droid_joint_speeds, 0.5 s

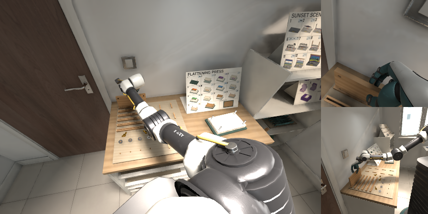R joints 50 8 46 0 -57 31, 701 -321 126, 13 22 -97, 86 -51 0, 24, tips 15 27 124, 24 66 126, 6 67 126, -10 40 66, -22 39 59. Torso joints 424. Base. Head -40 46. Camera 57 -55 707, 53 -44 -72, -64 -77 0

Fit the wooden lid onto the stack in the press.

[0.03, 0.00, -0.09, 0.00, 0.06, 0.00, 1.00, 0.000, 0.018, 0.000, 0.000, -0.024, 0.000, 0.000, -0.024, 0.000, 0.000, 0.000, 0.000, 0.000, 0.000, 0.000, 0.000, 0.000, 0.000, 0.000, 0.00, 0.00]
